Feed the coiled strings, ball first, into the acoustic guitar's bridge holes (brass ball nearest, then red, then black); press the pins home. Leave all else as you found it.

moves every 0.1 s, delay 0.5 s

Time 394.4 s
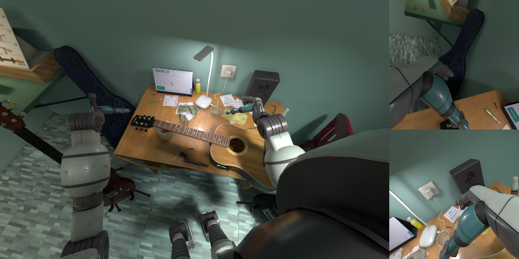C559 R551645370437559551569511572119t521486652i530630654m506630655e600645217 L391653368540566564592472472119t521513652i530370654m506370654e411651218 E481559

hold
E490495
E466483
E432466
E398449
E374437
E366433
E376437
E403451
E440470
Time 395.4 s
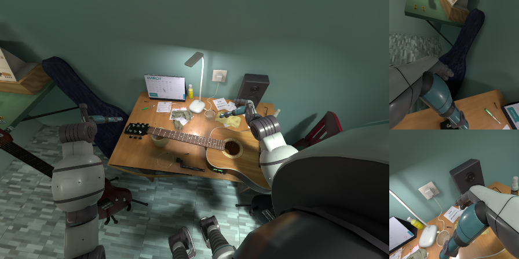C557 R537646374433559545561511578119t521486652i530630654m506630655e601646227 L378654356533566567594472481119t521513652i530370654m506370654e413652209 E476556

hold
hold
hold
hold
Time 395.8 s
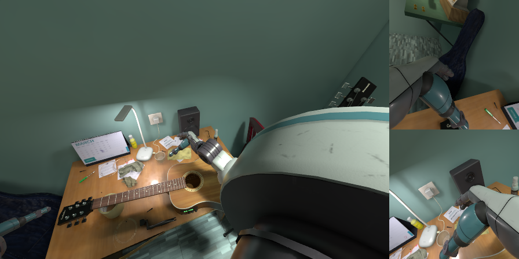C544 R471651375420559511521511597119t521486652i530630654m506630655e592651269 L336658289501566575593472524119t521513652i530370654m506370654e430656171 E450543

hold
hold
hold
Li498500500m500510500
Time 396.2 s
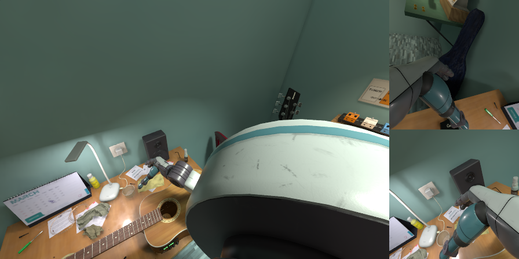C536 R433654361420559490495511599119t521486652i530630654m506630655e578654292 L325662243481566572583472548119t521513652i530370654m506370654e448660155 E434536

Li496500500m500537493
Li493500499m501565468
Li493500499m502562449
Lm503537448
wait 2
Lm500501496
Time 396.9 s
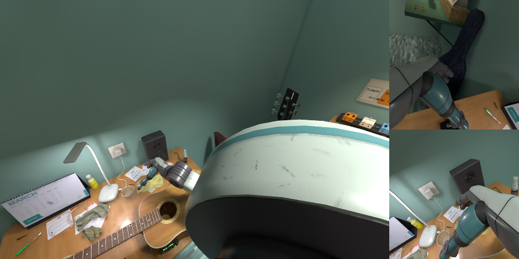C536 R432654361420559489495511599119t521486652i530630654m506630655e577654292 L325662242480566572583472548111t521514652i527371654m506394652e448660154 E434536

hold
hold
hold
hold
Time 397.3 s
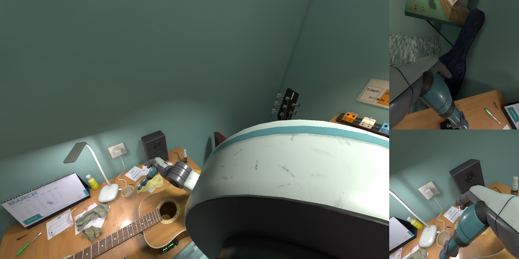C536 R432654361420559489495511599119t521486652i530630654m506630655e577654292 L325662242480566572583472548085t521514652i521371653m508445595e448660154 E434536

hold
Ri498500500m500485500
Ri495500500m500452488
Ri493500499m502431459
Ri494500499m503443442
Rm503472452
Rm501493476
Rm500498493
Rm500499498
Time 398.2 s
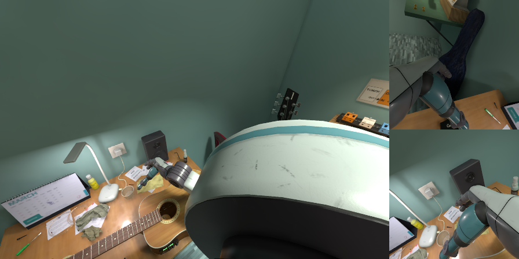C536 R432654361420559489495511599119t521486652i529630654m506622655e577654292 L325662242480566572583472548085t521514652i521371653m508446593e448660154 E434536

hold
hold
hold
R500483500t500501500i499495501 L500483500t500499500i500505501
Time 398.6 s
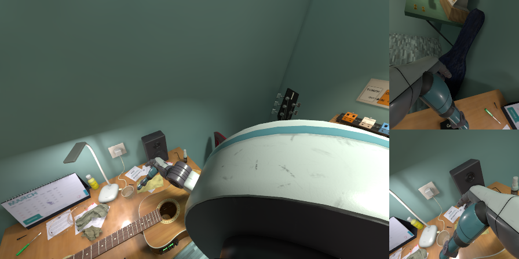C536 R432654361420559489495511599086t521486652i522629653m509555595e577654292 L325662242480566572583472548085t521514652i521371653m508446593e448660154 E434536

R499467501501499500500t500504501i499489502 L501466499499501501500t500496501i500511502
R496462503505494499500t500507501i500486502 L503459498497505504500t500493502i500513502
R494472504509489496500t500509501i500487501 L507470497493510507500t500491501i500513501
R494478505512486496500t500511500i500488500e514477550 L508474497491513509500t500489500i500511500e486489472
R493479505513486496500t500511500i500489500e515474550 L509474497491514510500t500489500i500511500e486487469
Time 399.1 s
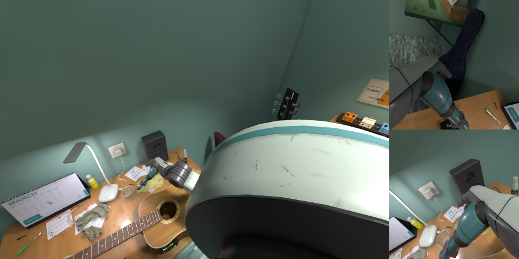C536 R432654361420559489495511599085t521486652i522629653m508554593e577654292 L325662242481566572583472548085t521514652i521371653m508446593e448660154 E434536

R493480505513486496500t500511500i500489494 L509475495491514510500t499490500i500511495e487486469
R492480505513485496500t500511500i502489488 L510476495491514510500t499490500i501511489e488486470
R492480505513485496500t500510499i502490484 L509476495491513510500t500490499i502510484e487484471
R493481506513485496500t501510492i503491486 L510477496491514510500t501490494i503509485
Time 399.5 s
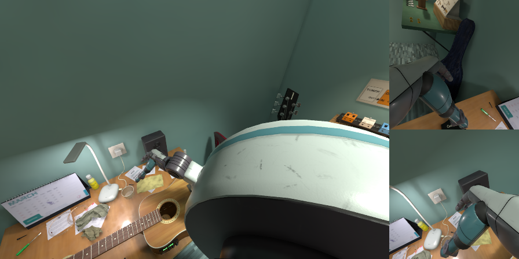C536 R431640362423562487485503599069t522495653i521613655m508554593e577651303 L327648241482569570589481542069t522505654i521387655m508446593e443657152 E434536

R493480506513486497500t502511484i502491492 L510475496491514510500t502490487i502509491
R493481505512486497500t502510482i502491497 L510476496491514510500t503490483i502509497
R492480505512486496500t501509487i501491499 L509476496492514510500t501491485i501510499
R492480505513485496500t500509494i501490500 L509476496492514510500t500491491i501510500
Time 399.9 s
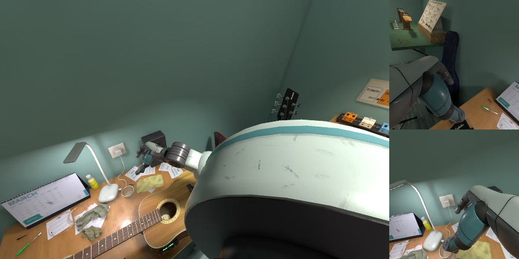C536 R428633364429569484465486593047t522508653i523597646m508554593e583640323 L331638239484576563597498526048t521493653i522402647m508446593e438652140 E434536

R492481505513485496500t500510498i500495500 L510476495491514509500t500491497i501505500
R492481504513486496500i501495500 L511476495491514509500t501491499i501505500
R492480505513486496500t500506500 L510476495491514510500t501493500
R493481504513485496500t500507500 L510476496491514510500t500493500i500503500
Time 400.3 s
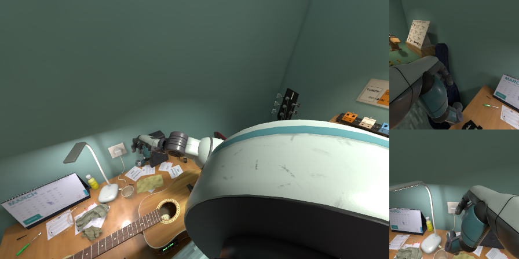C536 R426626366436575484447473580027t524522637i525586635m508554593e585626341 L335629237484582555599515507029t524479639i525414636m508446593e433645129 E434536

R493481504512485496500t500499500i500498500 L510476496491513510500t500495500i499500500
R492481504512486496500t501504497i501492497m500500497 L510476496491513510500t500498498i500505498m500500498
R492481504512486496500t500499500i500499500m500501500 L510477496491514510500t500502500i500501500m501500500
R492481504513485496500t500503500 L510476496491514510500t500499500
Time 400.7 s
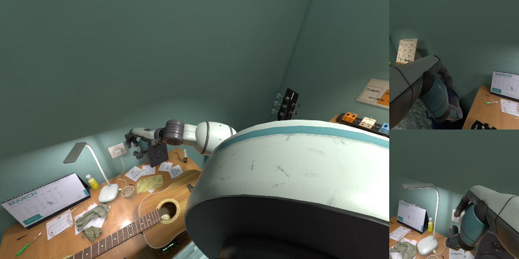C536 R423618368444582487431463562013t524533633i526578635m509554593e586607357 L339619235483586548595528485014t524468633i526422635m508446593e427636118 E434536

R492481504513485496500t499503502i499504502m500500502 L510477495492514509500t500499500i500500501m500500501
R493482503512487497500t500504499i500497499m500500499 L510478496492513509500t500492497i501507497m500500497
R495488503507492498500t500501500i500501500m500499500 L507486497495509506500t500499500i500499500m499500500
R498495501503496499500t500501500i500501500 Lt500499500i500499500
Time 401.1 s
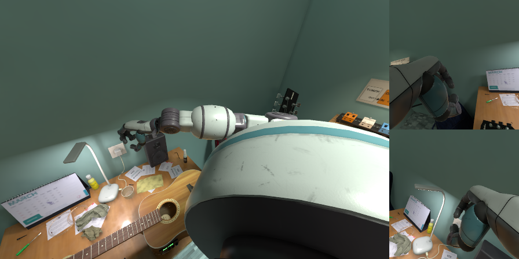C536 R420611370451587491418458539007t524536632i527573634m509554592e584585370 L343610233478589540585537464007t524463633i527425635m508446592e422626109 E434536

Rm500500501 Lt500501502i499495502m500500502
hold
hold
B498501497
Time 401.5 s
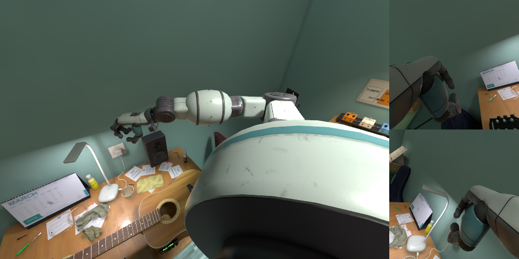C536 R418605372456590497411457518005t524539633i527575635m509555593e579567378 L346602231473590534573542446005t524461632i527426635m509446592e417614101 E434536

B490503486
B479506471
B468510455
B458514443
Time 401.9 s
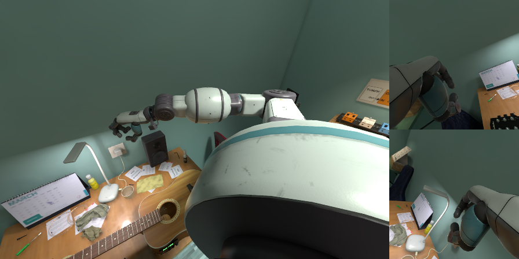C536 R418603372457590498410458513005t524540633i527576635m509554593e578565378 L347601231472590533570543443005t524460633i526424635m509446593e417612099 E434536

B451518433
B446520426
B444521422
B445520422
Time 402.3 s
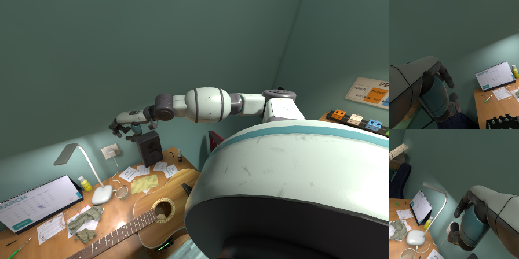C536 R418604372458591498410458513005t524540633i527576635m509554593e580565378 L348602231473590533571542443005t524460634i526424636m509446593e419612099 E434536

B448519426
B453517434
B460514444
B469510457
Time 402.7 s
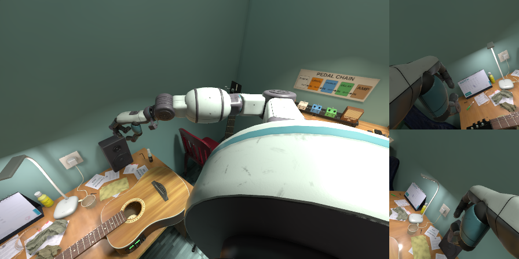C536 R418603372457590497410458513005t524540633i527576635m509554593e571565382 L347601231473590533570542443005t524460634i526424636m509446593e417612099 E434536

B480506472
B491503488
hold
hold
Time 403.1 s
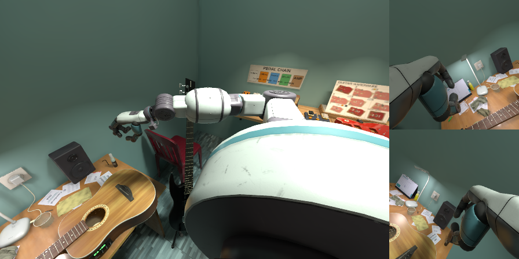C536 R417603372456590498411457513005t524540633i527576635m509554593e573565381 L347601231472590533570543443005t524460634i526424636m509446593e416612099 E434536

L498501501
hold
hold
hold
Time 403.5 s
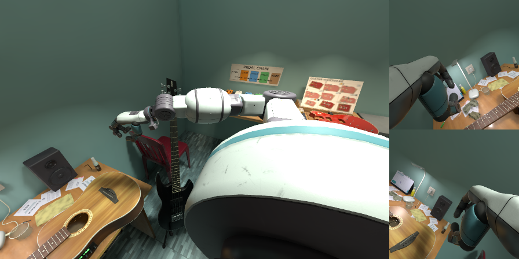C536 R417603372456590498411457513005t524540633i527576635m509554593e578565379 L347601231472590533570543443005t524460634i526424636m509446593e416612100 E434536

hold
hold
hold
hold
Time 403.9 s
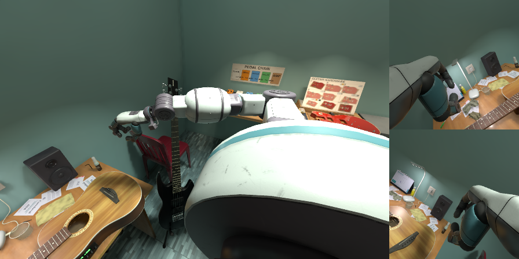C536 R418603372457590498410458513005t524540633i527576635m509554593e578565378 L347601231473590533570542443005t524460634i526424636m509446593e417612100 E434536

R501503500e500506499 L501504500
R501513500500500499500e499521498 L500513500500500499500e500510500
R500523500499500498500e498540496 L500524500499500498500e498520500
R500530500e498553494 L499530500e497527500
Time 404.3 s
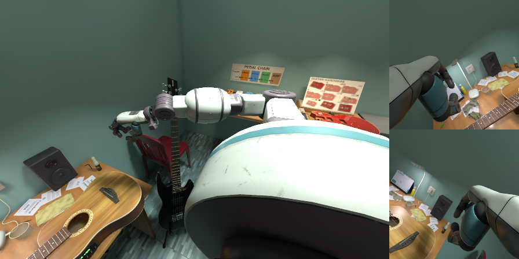C536 R418603372457590498410458513005t524540633i527576635m509554593e579565378 L347601231473590533570542443005t524460634i526424636m509446593e417612099 E434536

R499529501e499557492 L500529501e498530500
R500527500e499552492 L500525500e498528500
R501522500e498545494 L501521500e497526500
R501518500e499539495 L500518499e496524500
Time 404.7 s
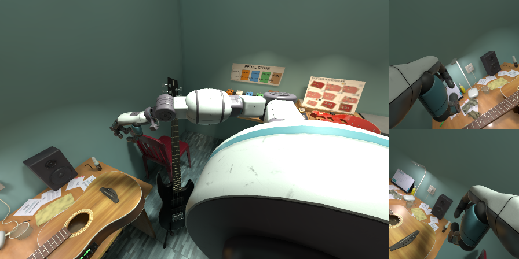C536 R419605372458591498410459513005t524540633i527576635m509554593e580566378 L349603230474591533571542443005t524460634i526424636m509446593e418611099 E434536

R500519500e498539495 L500519500e496524500
R499519500e498537496 L499518500e496523500
R499518500500500501500e498535496 L500518500e497522500
R500516500e498533496 L500516500501500501500e497521500
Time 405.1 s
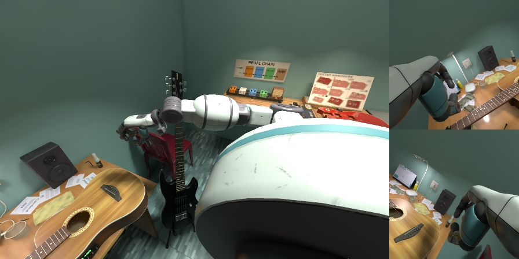C536 R427606368459591497410460514005t524540633i527576635m509554593e586575371 L356603227474591533571541443005t524460634i526424636m509446593e425611095 E434536

R500515500e498535496 L500516500e496521500
R500513500501500501500e496535497 L500513500e494521501
Re496529497 L500506500500500501500e493515501
L500500500
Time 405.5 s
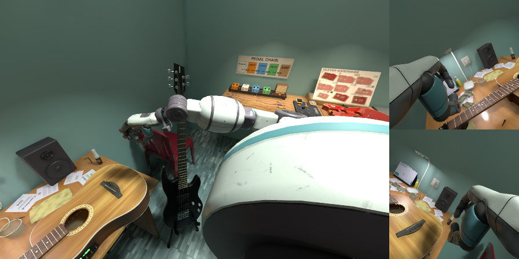C536 R431603366459591497410459514005t524540633i527576635m509554593e590580367 L361600225474591533571541443005t524460634i526424636m509446593e429610094 E434536

hold
hold
hold
R500501500
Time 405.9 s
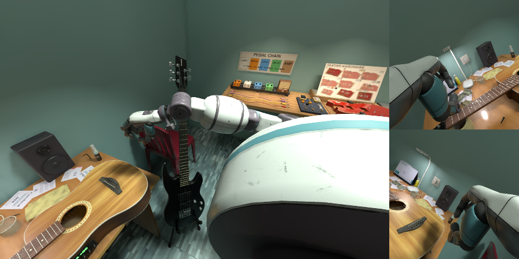C536 R435598365457590498410458513005t524540633i527576635m509554593e593584365 L364596223473590533571542443005t524460634i526424636m509446593e430609092 E434536

E502500
E517501
E544503
E579506
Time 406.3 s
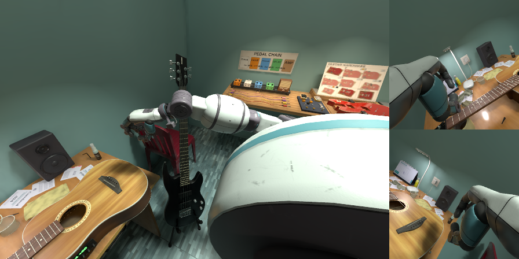C536 R435597365457590498410458513005t524540633i527576635m509554593e592586364 L364594223473590533570542443005t524460634i526424636m509446593e429609092 E434536

E612508
E637510
E648511
E645511
E628510
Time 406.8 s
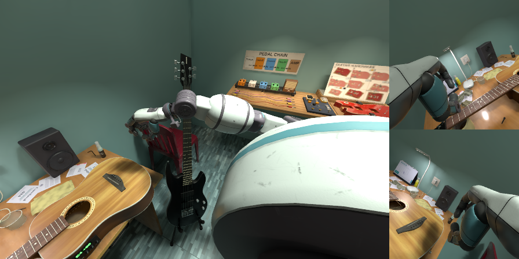C536 R442597368457590500411458518005t524540633i527576635m509554593e599586359 L364594230474590535567542439005t524460634i526424636m509446593e422609096 E437536

E598508
E561505
hold
hold
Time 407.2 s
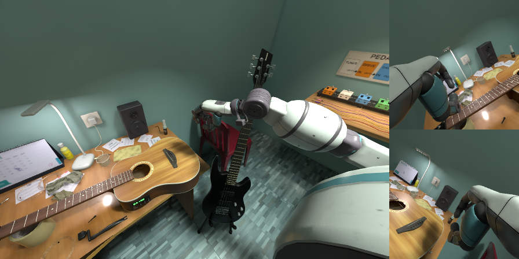C538 R516596377462590520430458558005t524540633i527576635m509554593e650586295 L382593293494590543531542415005t524460634i526424636m509446593e369608147 E465538

hold
hold
hold
hold
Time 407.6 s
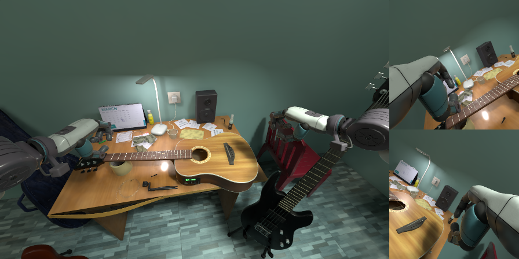C540 R581595354475590535463458583005t524540633i527576635m509554593e664585220 L424593338514590541489542410005t524460634i526424636m509446593e347607213 E492540

L492509518499496498500
L484518536498491497500
L479525547497489496500
L479524547497488497500
L479524546497488497500
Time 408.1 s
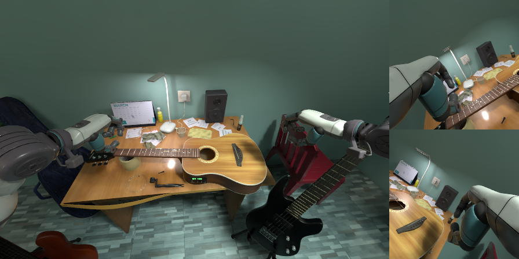C540 R586595350477590536467458584005t524540633i527576635m509554593e664585213 L428593341515590540486542411005t524460634i526424636m509446593e347607219 E494540

L480523545497488497500
L480523545498488497500
L480523546498488497500
L480524546497488497500
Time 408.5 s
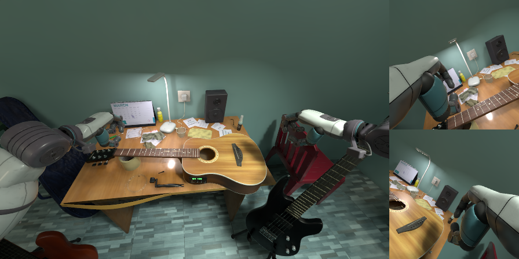C540 R586595350477590536467458584005t524540633i527576635m509554593e664585213 L422600354515591539498540408005t524460634i526424636m509446593e351612225 E494540

L479524546497488497500
L479524546498488497500
L479524545498488498500
L479523545498488498500e523502531
